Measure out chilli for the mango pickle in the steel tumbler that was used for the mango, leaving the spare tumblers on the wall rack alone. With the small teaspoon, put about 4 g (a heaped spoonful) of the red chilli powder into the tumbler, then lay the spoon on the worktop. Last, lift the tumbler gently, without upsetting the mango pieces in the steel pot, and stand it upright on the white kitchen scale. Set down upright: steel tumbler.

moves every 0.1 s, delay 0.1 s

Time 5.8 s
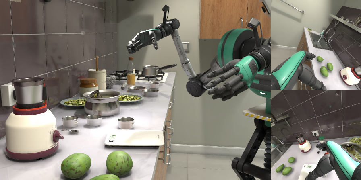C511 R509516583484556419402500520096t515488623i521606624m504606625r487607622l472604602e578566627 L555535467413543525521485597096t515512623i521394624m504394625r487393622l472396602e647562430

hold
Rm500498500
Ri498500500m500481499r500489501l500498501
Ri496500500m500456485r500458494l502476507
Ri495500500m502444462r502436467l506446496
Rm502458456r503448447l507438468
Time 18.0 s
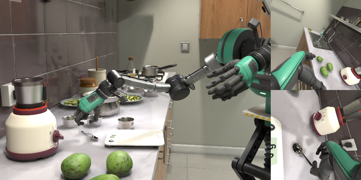C511 R450592548477593530420500439012t517528606i518566608m506544574r490540566l479539559e548563595 L555535467413543525521485597096t515512623i521394624m504394625r487393622l472396602e647562430

R493501510485501489500
R493505509486501489500
R494511509487500490500
R495514508489500492500
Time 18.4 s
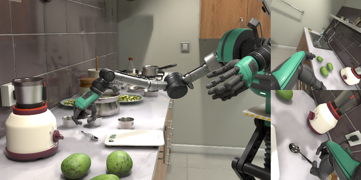C511 R448593551493599511420501440012t517528606i518566608m506544574r490540566l479539559e545561594 L555535467413543525521485597096t515512623i521394624m504394625r487393622l472396602e647562430

R496515506491500494500
R498512503495500496500
R499506501
hold
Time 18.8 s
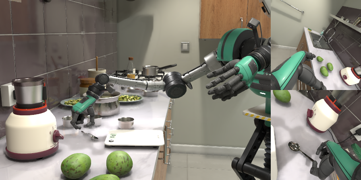C511 R446599553501600500420501439012t517528606i518566608m506544574r490540566l479539559e544560591 L555535467413543525521485597096t515512623i521394624m504394625r487393622l472396602e647562430

hold
hold
R501502501
R501504502
R502505502
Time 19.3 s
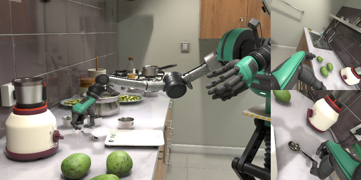C511 R446599553500600500420501440012t517528606i518566608m506544574r490540566l479539559e544560591 L555535467413543525521485597096t515512623i521394624m504394625r487393622l472396602e647562430

R502505502
R502506501499500501500
R502506501
R502506501
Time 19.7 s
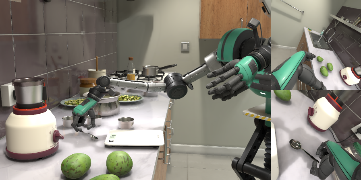C511 R447602554500600500420499440012t517528606i518566608m506544574r490540566l479539559e545561592 L555535467413543525521485597096t515512623i521394624m504394625r487393622l472396602e647562430

R500505501
R500506501
R500506500
R501506500
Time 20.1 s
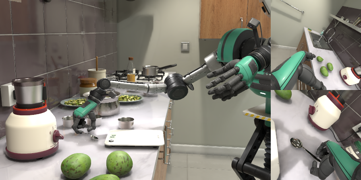C511 R447604554499600499420499440012t517528606i518566608m506544574r490540566l479539559e546562592 L555535467413543525521485597096t515512623i521394624m504394625r487393622l472396602e647562430

R501506500
R500500500i499500500
hold
R500499500
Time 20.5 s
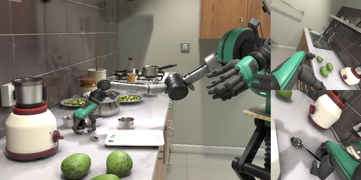C511 R447605554499600499420499440012t517528606i517566608m506544574r490540566l479539559e546562592 L556535467413543525521485597096t515512623i521394624m504394625r487393622l472396602e647562430

hold
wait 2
Ri500499500
Rt500505500i501495500
hold
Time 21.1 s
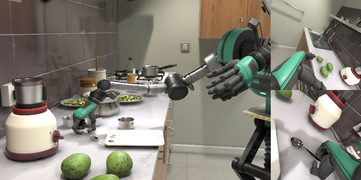C511 R447605554499600500420499440010t517529606i518565608m506544574r490540566l479539559e546562592 L555535467413543525521485597096t515512623i521394624m504394625r487393622l472396602e647562430

Ri501495500
Rt500502500i500495500
Ri500495500
Rt500502500i500495500
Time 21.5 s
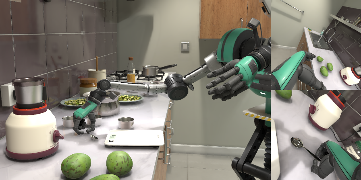C511 R447605554499600500420499440003t517533606i518559608m506544574r490540566l479539559e546562592 L555535467413543525521485597096t515512623i521394624m504394625r487393622l472396602e647562430

Rt500503500i501495500
Rt500503500i501495500
Rt500503500i501495500
Rt500500499i500499499
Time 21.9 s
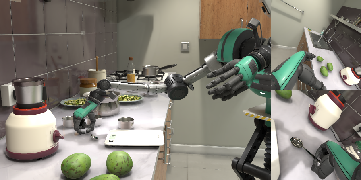C511 R447605554499600500420499440000t517535607i519554608m506544574r490540566l479539559e546562592 L555535467413543525521485597096t515512623i521394624m504394625r487393622l472396602e647562430

R500501500t500503497i500497497m500500497r500500497l500500498
R500502500
Rt501505498i501496499m500500497l501500497
R501501500m500500497r500500497
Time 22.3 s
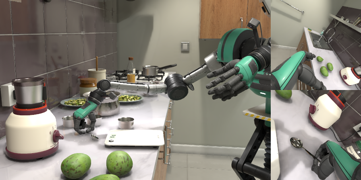C511 R447605554499600500420499440000t517535606i519553607m506544572r490540564l479539557e546562592 L555535467413543525521485597096t515512623i521394624m504394625r487393622l472396602e647562430

R501502500m500500497l501501498
Rm500500497r500500497l500500498
hold
R500502500m500500497r500500497l500500498
hold
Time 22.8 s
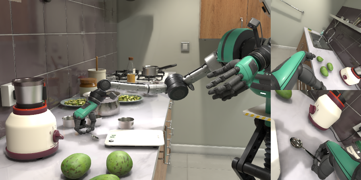C511 R447605554499600499420499440000t518535606i520553608m507544568r491540560l479539554e546562592 L555535467413543525521485597096t515512623i521394624m504394625r487393622l472396602e647562430

hold
R500492500m500500499r499501499l500501499
R500485500r499502500l500501500
R500485500m500500501l500500501
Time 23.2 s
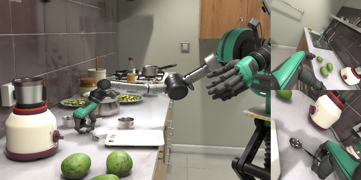C511 R447603554499600499420499440000t518535607i520552608m507544566r490540558l479540553e546562592 L555535467413543525521485597096t515512623i521394624m504394625r487393622l472396602e647562430

Rm500500502r500501502
R500505500
R500514500
R500513500
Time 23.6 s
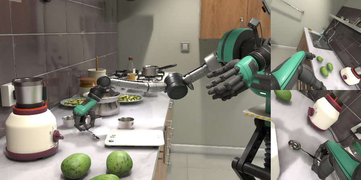C511 R447602554499600500420499440000t518535607i520552608m507544567r490542560l478540554e545561593 L555535467413543525521485597096t515512623i521394624m504394625r487393622l472396602e647562430

hold
hold
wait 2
R500499500
R500497500
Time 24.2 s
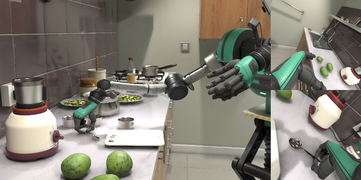C511 R447604554500600499420499440000t518535607i520552608m507544567r490542560l478540554e546562592 L555535467413543525521485597096t515512623i521394624m504394625r487393622l472396602e647562430

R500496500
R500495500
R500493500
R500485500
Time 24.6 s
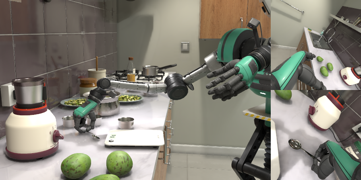C511 R447603554499600500420499440000t518535607i520552608m507544567r490542560l478540554e546562592 L555535467413543525521485597096t515512623i521394624m504394625r487393622l472396602e647562430

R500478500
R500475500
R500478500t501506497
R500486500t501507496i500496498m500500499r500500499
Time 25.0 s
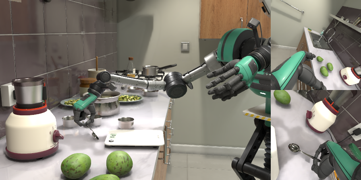C511 R447595554499600500420499440000t518535607i520552608m507544567r490542560l478540554e545560593 L555535467413543525521485597096t515512623i521394624m504394625r487393622l472396602e647562430

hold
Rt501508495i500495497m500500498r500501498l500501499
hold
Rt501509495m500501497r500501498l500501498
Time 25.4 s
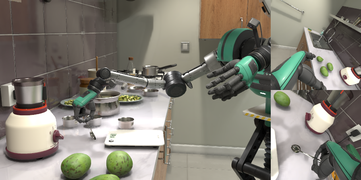C511 R447593554499600500420499440000t518535607i519552607m507544566r490542559l478541553e544559594 L555535467413543525521485597096t515512623i521394624m504394625r487393622l472396602e647562430

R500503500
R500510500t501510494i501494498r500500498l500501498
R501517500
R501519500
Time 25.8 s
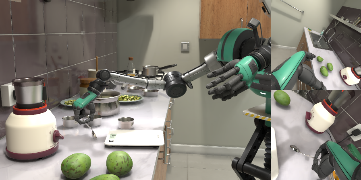C511 R447595554500600500420499440000t517537606i519551607m507545563r490543557l478542551e544559593 L555535467413543525521485597096t515512623i521394624m504394625r487393622l472396602e647562430

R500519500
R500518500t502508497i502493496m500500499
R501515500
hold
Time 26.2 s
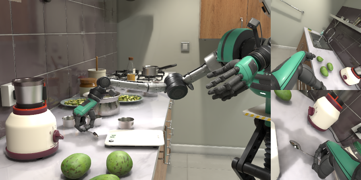C511 R447603554500600499420499440000t518539605i522551609m507545563r490543556l478542551e545561593 L555535467413543525521485597096t515512623i521394624m504394625r487393622l472396602e647562430

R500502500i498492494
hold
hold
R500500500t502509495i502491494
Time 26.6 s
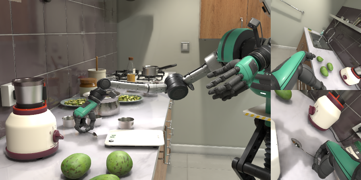C511 R447603554499600499420499440000t517538606i519552608m507545562r490543556l478542551e546562592 L556535467413543525521485597096t515512623i521394624m504394625r487393622l472396602e647562430

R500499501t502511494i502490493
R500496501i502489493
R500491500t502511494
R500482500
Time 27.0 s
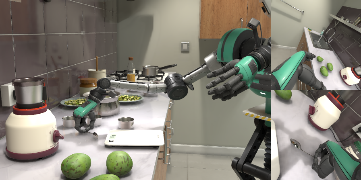C511 R447603554500600500420499440000t518539606i520551608m507545562r490543556l478542551e546562592 L555535467414543525521485597096t515512623i521394624m504394625r487393622l472396602e647562430

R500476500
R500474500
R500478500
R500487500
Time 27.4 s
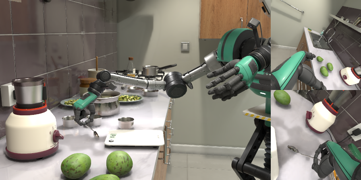C511 R447594554499600500420499440000t518539606i520551609m507545562r490543556l478542551e545560593 L555535467413543525521485597096t515512623i521394624m504394625r487393622l472396602e647562430

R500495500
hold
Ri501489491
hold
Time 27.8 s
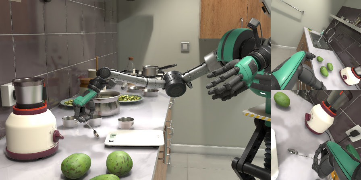C511 R447592554499600500420499440000t518539606i520551609m507545562r490543556l478542551e544559594 L555535467413543525521485597096t515512623i521394624m504394625r487393622l472396602e647562430

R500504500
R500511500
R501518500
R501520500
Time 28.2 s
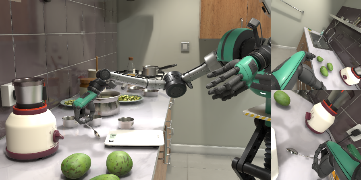C511 R447595554500600500420499440000t518539605i520551609m507545562r490543556l478542551e544559593 L555535467413543525521485597096t515512623i521394624m504394625r487393622l472396602e647562430

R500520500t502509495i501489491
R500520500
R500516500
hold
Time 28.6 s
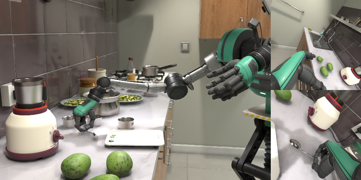C511 R447603554500600499420499440000t518539606i520551609m507545562r490543556l478542551e545561592 L555535467413543525521485597096t515512623i521394624m504394625r487393622l472396602e647562430

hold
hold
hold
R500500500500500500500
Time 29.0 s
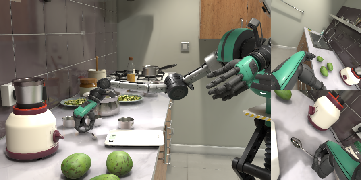C511 R447603554499600499420499440000t518539605i520551608m507545562r490543556l478542551e546562592 L555535467413543525521485597096t515512623i521394624m504394625r487393622l472396602e647562430

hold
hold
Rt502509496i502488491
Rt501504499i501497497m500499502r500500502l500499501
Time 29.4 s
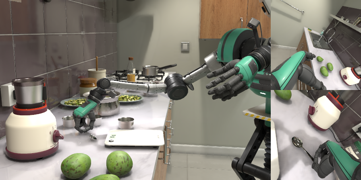C511 R447603554499600499420499440000t519540605i520549607m507545562r490543556l478542551e546562592 L555535467414543525521485597096t515512623i521394624m504394625r487393622l472396602e647562430

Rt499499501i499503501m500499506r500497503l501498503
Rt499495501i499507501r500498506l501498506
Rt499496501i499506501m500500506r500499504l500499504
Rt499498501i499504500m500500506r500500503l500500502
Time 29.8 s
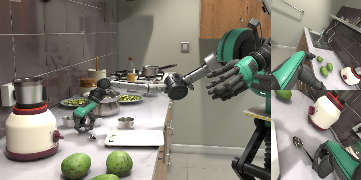C511 R447603554499600499420499440000t518538606i519554608m507544568r490540561l479540555e546562592 L555535467413543525521485597096t515512623i521394624m504394625r487393622l472396602e647562430

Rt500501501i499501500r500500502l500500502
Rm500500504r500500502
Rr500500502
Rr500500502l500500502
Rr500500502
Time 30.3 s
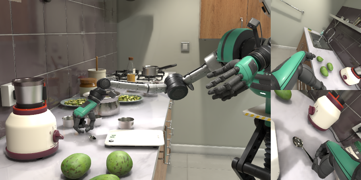C511 R447603554499600499420499440000t518538607i518557608m507544574r490540564l478540558e546562592 L555535467413543525521485597096t515512623i521394624m504394625r487393622l472396602e647562430

hold
Rt500498500i500501500l501499501
R500498500t500492501i499507500
R501496501t500490501i499509500
R503494501501503500500
R505494503501507499500t500496499
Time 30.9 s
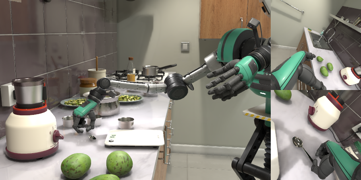C511 R447603554499600499420499440006t518532607i518562608m507544574r490540566l479539560e546562592 L555535467413543525521485597096t515512623i521394624m504394625r487393622l472396602e647562430

R507495503500512499500t500499499
R509498504500515500500
R508502503501513500500
R505505502501508500500
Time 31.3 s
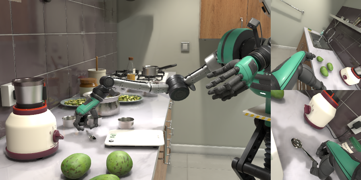C511 R450601555500600500412500452011t518528607i517566608m507544574r490540566l479539560e548564596 L555535467413543525521485597096t515512623i521394624m504394625r487393622l472396602e647562430

R502504501
R501502500500501500500
hold
hold
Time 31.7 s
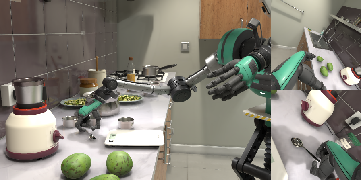C511 R451602556500600501409500459011t518528607i517566608m507544574r490540566l479539560e550566597 L555535467413543525521485597096t515512623i521394624m504394625r487393622l472396602e647562430

hold
R500501500
R500503500
R500505500
R500506500
R500506500
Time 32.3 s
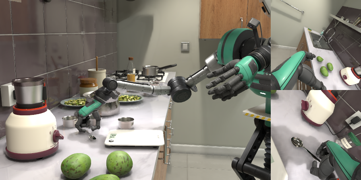C511 R451603556500600501409500458011t518528607i517566608m507544574r490540566l479539560e550566597 L555535467413543525521485597096t515512623i521394624m504394625r487393622l472396602e647562430

R500506500
R501506500499500500500
R500499500500500500500
R501499500
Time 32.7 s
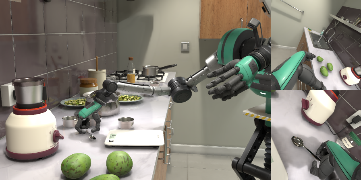C511 R451605556500600500409499459011t518528606i518565607m507544574r490540566l479539560e550566596 L556535467413543525521485597096t515512623i521394624m504394625r487393622l472396602e647562430

hold
hold
hold
hold
R500500500500500499500t500503500i500497500
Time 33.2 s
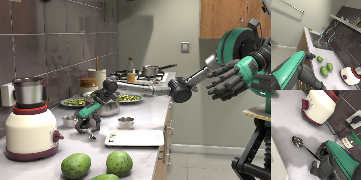C511 R451605556500600500409500459011t518528606i518566608m507544574r490540566l479539560e550566597 L555535467413543525521485597096t515512623i521394624m504394625r487393622l472396602e647562430

Rt500505500i501495500
R500500500
Ri501495500
Ri500495500
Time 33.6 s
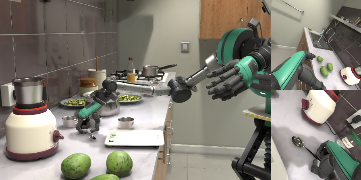C511 R451605556501600500409501459005t518533607i518561608m507544574r490540566l479539560e550566596 L555535467413543525521485597096t515512623i521394624m504394625r487393622l472396602e647562430

Rt500501500i500495500
Rt500502500i500495500
Rt500503500i501495500
Rt500504500i501495500
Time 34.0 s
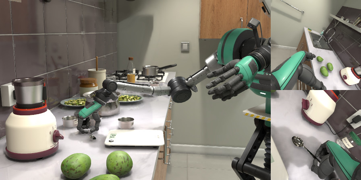C511 R451605556501600500409501459000t518534607i519555608m507544574r490540566l479539560e550566596 L555535467413543525521485597096t515512623i521394624m504394625r487393622l472396602e647562430

Rt500499499i500499500
Rt500501498i500499499m500500499r500500499l500500499
R500501500t500503497i500498497m500500497r500500497l500500497
R500501500i500498498l501500497
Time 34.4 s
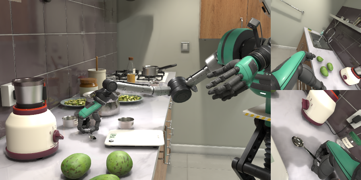C511 R451605556501600500409501459000t518534606i519554607m507544574r490540565l479539559e550566596 L555535467413543525521485597096t515512623i521394624m504394625r487393622l472396602e647562430

R500502500t500504499i500497499m500500497r500500497
Rm500500497r500500497l501501497
R500502500m500500497
Rm500500497r500500497
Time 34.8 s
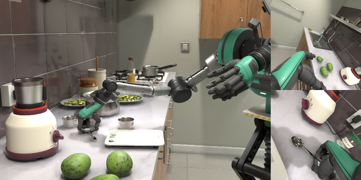C511 R451605556500600500409500459000t518535606i519553607m507544570r490540561l479539555e550566596 L556535467413543525521485597096t515512623i521394624m504394625r487393622l472396602e647562430

Rm500500497l500500498
hold
Rm500500497r499501498l500501498
hold
R500500500
R500495500r500501500
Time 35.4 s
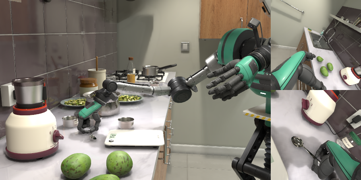C511 R451605556500600500409500459000t518535606i519553607m507544565r490541558l479541552e550566596 L556535467413543525521485597096t515512623i521394624m504394625r487393622l472396602e647562430

R500488500t501504498m499500502r500501501l500500501
R500485500t501505498r500500502l500500502
R501489500
R501500500i500497499m500500502
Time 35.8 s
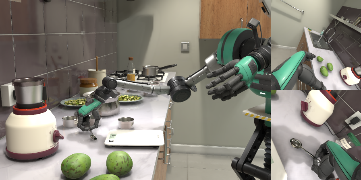C511 R451601556501600500409501459000t518536606i519553607m506544566r490542559l478541553e550565597 L555535467414543525521485597096t515512623i521394624m504394625r487393622l472396602e647562430

R500511500
R500515500
R500509500
hold
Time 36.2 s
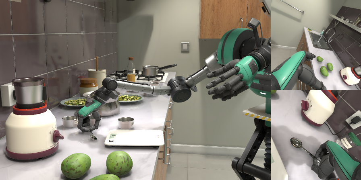C511 R451604556501600500409501459000t518536607i519553607m506544568r490541560l478541554e550566596 L555535467413543525521485597096t515512623i521394624m504394625r487393622l472396602e647562430

hold
R500491500
R500484500
R500484500
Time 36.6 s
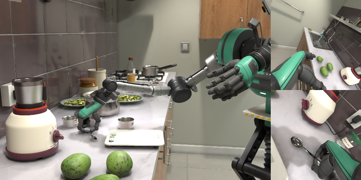C511 R451604556501600500409501459000t518536607i519553607m506544568r490541560l478541554e550566596 L555535467413543525521485597096t515512623i521394624m504394625r487393622l472396602e647562430

hold
R500505500
R500514500
R500513500
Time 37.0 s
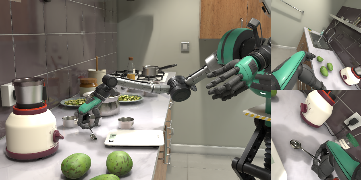C511 R451600556500600500409501459000t518536607i519553607m506544568r490541560l478541554e550565597 L555535467413543525521485597096t515512623i521394624m504394625r487393622l472396602e647562430

hold
hold
R501500500
hold
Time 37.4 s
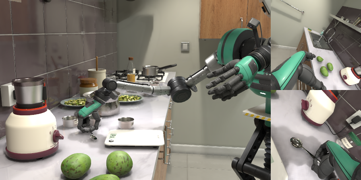C511 R451604556501600500409501459000t518536607i519553607m506544568r490541560l478541554e550566596 L555535467413543525521485597096t515512623i521394624m504394625r487393622l472396602e647562430

Rr500500501l501499501
R500499500m500500501
R500498500r500500502
Rm500500502l500500501
R500497500
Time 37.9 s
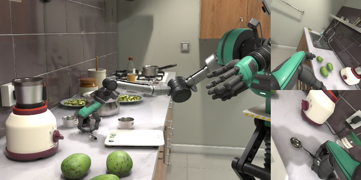C511 R451604556501600500409501459000t518536607i519553607m506544569r490541561l479540555e550566596 L555535467413543525521485597096t515512623i521394624m504394625r487393622l472396602e647562430

R500495500
R500492500
R500488500
R500486500
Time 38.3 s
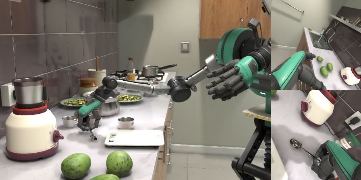C511 R451601556501600500409501459000t518536607i519553607m506543570r490541562l478540556e550565597 L555535467413543525521485597096t515512623i521394624m504394625r487393622l472396602e647562430

R500487500
R500491500
R500495500
hold
